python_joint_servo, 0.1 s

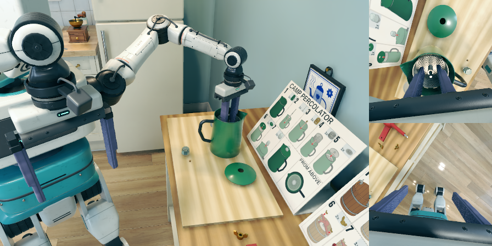R joints 134 5 -96 78 -46 97 -107, 372 29 352, 0 0 -100, 0 -100 0, 128. L joints 48 123 -62 100 110 -79 -20, 211 629 144, 0 0 -100, 0 -100 0, 35. Torso joints 299. Camera 784 -46 725, -65 52 -56, 62 78 1
right.servo_j([2.345, 0.095, -1.679, 1.369, -0.809, 1.699, -1.859])
right.gripper.move(0.128)
left.servo_j([0.844, 2.152, -1.076, 1.739, 1.922, -1.377, -0.349])
left.gripper.move(0.035)
torso.move(0.299)

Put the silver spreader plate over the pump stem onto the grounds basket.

right.servo_j([2.345, 0.096, -1.679, 1.370, -0.809, 1.698, -1.859])
left.servo_j([0.842, 2.161, -1.042, 1.731, 1.933, -1.411, -0.353])
